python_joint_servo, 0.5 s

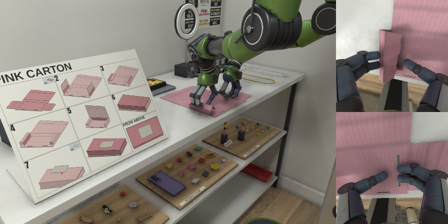R joints 6 -5 79 43 -80 77, 405 -176 -1, 1 4 -100, -6 -100 -4, 17, tips 0 -17 126, 12 18 127, -12 18 127. L joints -28 2 78 29 -68 107, 412 12 21, 1 18 -98, -5 -98 -18, 44, tips 0 31 129, 12 -30 130, -12 -30 130. Torso joints 805. Base. Camera -123 840 429, 60 -69 -40, -76 -65 0
right.servo_j([0.108, -0.092, 1.379, 0.750, -1.388, 1.341])
right.gripper.move(0.017)
right.move_thumb(0.000, -0.017, 0.126)
right.move_index(0.012, 0.018, 0.127)
right.move_middle(-0.012, 0.018, 0.127)
left.servo_j([-0.493, 0.030, 1.353, 0.504, -1.191, 1.867])
left.gripper.move(0.044)
left.move_thumb(0.000, 0.031, 0.129)
left.move_index(0.012, -0.030, 0.130)
left.move_middle(-0.012, -0.030, 0.130)
torso.move(0.805)
base.move(0.000, 0.000, 0.000)

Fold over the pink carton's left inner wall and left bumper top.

right.servo_j([0.110, -0.083, 1.328, 0.756, -1.367, 1.318])
right.gripper.move(0.019)
right.move_thumb(0.000, -0.018, 0.129)
right.move_index(0.012, 0.018, 0.130)
right.move_middle(-0.012, 0.018, 0.130)
left.servo_j([-0.460, 0.021, 1.362, 0.675, -1.173, 1.776])
left.gripper.move(0.045)
left.move_thumb(0.000, 0.031, 0.128)
torso.move(0.804)
base.move(0.000, 0.000, 0.001)
